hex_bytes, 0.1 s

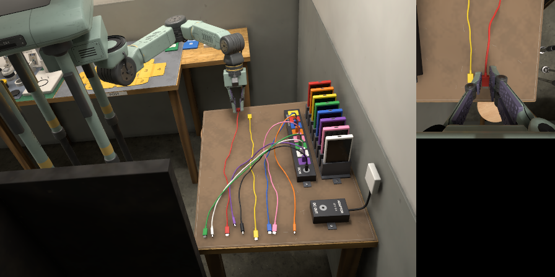R -4 833 1110, -2 97 -25, -100 -1 4, 15. Base. Camera 1665, -10 66 75, 99 15 0

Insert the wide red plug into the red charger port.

8237427E47F88C37FFFFF800800800
